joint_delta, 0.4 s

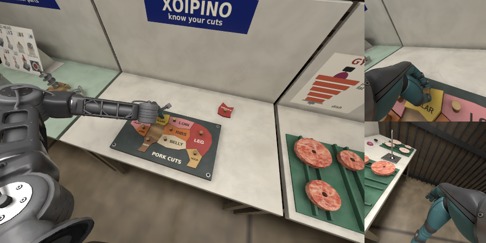R joints 14 125 -6 143 88 -80 131, 361 -389 247, 15 12 -98, 21 -97 -9, 96, tips 15 -12 123, 21 106 124, 4 106 125, -13 107 122. L joints 78 86 -100 125 33 -77 132, 470 448 57, 32 -10 -94, -31 -95 0, 9, tips 15 -34 125, 24 -57 126, 6 -57 125, -10 -43 56. Torso joints 292. Base. Head 43 55. Camera 213 50 646, 42 40 -82, 69 -73 0

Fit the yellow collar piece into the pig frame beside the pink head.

L488492494490487510512491t501488497i499507498m500506497r500500500 B500500500
